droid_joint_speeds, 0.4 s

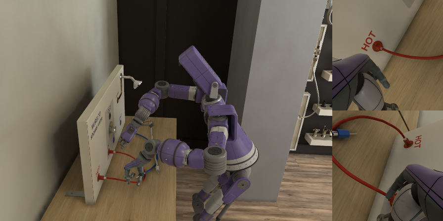R joints 115 17 -101 95 58 -58 6, 561 45 988, 43 -34 -84, 33 92 -20, 20, tips 15 22 124, 15 72 125, 7 44 74, -10 40 66. L joints 106 86 -89 118 65 -58 14, 456 387 989, -1 28 -96, -94 32 11, 20, tips 15 -23 124, 15 -71 125, 7 -44 74, -10 -40 66. Torso joints 458. Base. Camera 283 1479 1875, 3 -91 -42, -100 -4 3

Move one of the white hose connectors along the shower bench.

[-0.08, 0.15, 0.01, 0.24, -0.38, -0.06, 0.43, 0.79, 0.000, 0.000, 0.000, 0.000, 0.000, 0.000, 0.000, 0.000, 0.000, 0.000, 0.000, 0.000, -0.08, -0.02, -0.01, 0.32, -0.62, -0.61, 0.87, 0.79, 0.000, 0.000, 0.000, 0.000, 0.000, 0.000, 0.000, 0.000, 0.000, 0.000, 0.000, 0.000, 0.000, 0.000, 0.000, 0.000]
